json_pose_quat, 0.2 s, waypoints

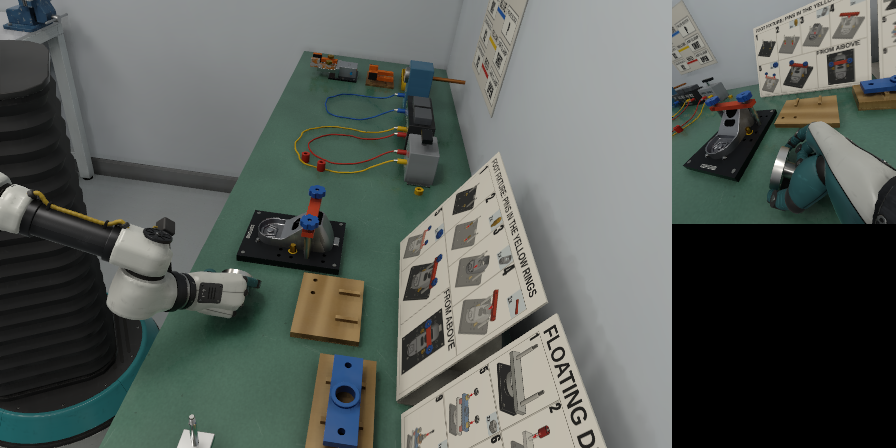R 414 -509 854, 41 68 -61, 86 -51 1, 40, tips 12 9 124, 13 84 125, 6 45 63, -10 43 56, -22 41 51. Base. Camera 247 -1192 1511, 38 71 -59, 91 -41 10
{"arm": {"position": [0.414, -0.509, 0.854], "rotation": [0.218, -0.777, -0.446, -0.387], "gripper": 0.040, "thumb": [0.012, 0.009, 0.124], "index": [0.013, 0.084, 0.125], "middle": [0.006, 0.045, 0.063], "ring": [-0.010, 0.043, 0.056], "little": [-0.022, 0.041, 0.051]}, "base": [0.000, 0.000, 0.000]}

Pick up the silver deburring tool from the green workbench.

{"arm": {"position": [0.414, -0.508, 0.854], "rotation": [0.219, -0.777, -0.446, -0.387], "gripper": 0.052, "thumb": [0.014, -0.002, 0.124], "index": [0.014, 0.095, 0.125], "middle": [0.006, 0.044, 0.067], "ring": [-0.010, 0.042, 0.057], "little": [-0.021, 0.040, 0.053]}}
